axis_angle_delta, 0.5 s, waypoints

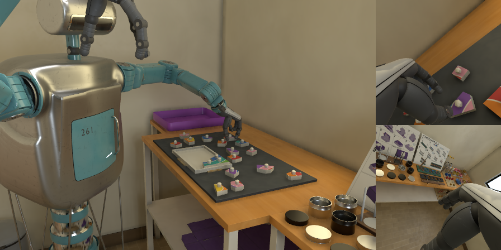R 467 -322 474, 0 0 -100, 100 0 0, 96, tips 15 -12 123, 21 106 124, 4 106 125. L 433 506 84, 0 -1 -100, -58 -82 1, 16, tips 15 -25 124, 15 -69 125, 7 -43 74. Base. Camera 810 -779 496, -40 88 -26, 91 41 0

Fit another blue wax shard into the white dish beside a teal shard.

right position: 0.0 0.0 0.0
left position: 1.2 9.9 -0.6; rotation: 0.01 0.02 1.00 52.7; gripper: 1.6; thumb: 0.0 0.0 0.0; index: 0.0 0.0 0.0; middle: 0.0 0.0 0.0
